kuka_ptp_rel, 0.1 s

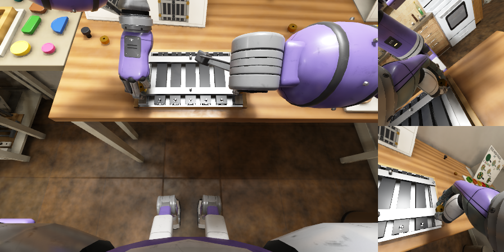R joints 85 42 -84 137 33 -115 115, 394 -134 50, 1 0 -100, 84 -54 0, 18, tips 15 30 124, 24 62 126, 6 65 125, -10 43 56. L joints 117 30 -113 92 122 -92 -130, 393 128 50, -1 0 -100, 99 -12 -1, 18, tips 16 -30 124, 24 -62 125, 6 -64 126, -10 -43 56. Torso joints 455. Base. Head 0 69. Camera 132 0 434, 36 0 -93, 0 -100 0

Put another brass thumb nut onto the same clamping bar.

R: PTP_REL {A1 1.49, A2 0.37, A3 -1.25, A4 0.00, A5 1.08, A6 0.93, A7 0.58}
R: SET_thumb({thumb_x -0.1, thumb_y -2.2, thumb_z 0.1})
R: SET_index({index_x 1.1, index_y 2.1, index_z 0.1})
R: SET_middle({middle_x 0.0, middle_y 2.2, middle_z 0.1})
L: PTP_REL {A1 0.06, A2 -0.01, A3 0.02, A4 -0.03, A5 0.03, A6 -0.05, A7 -0.01}
L: SET_thumb({thumb_x 0.0, thumb_y 2.2, thumb_z 0.0})
L: SET_index({index_x 0.0, index_y -2.1, index_z 0.0})
L: SET_middle({middle_x 0.0, middle_y -2.1, middle_z 0.0})
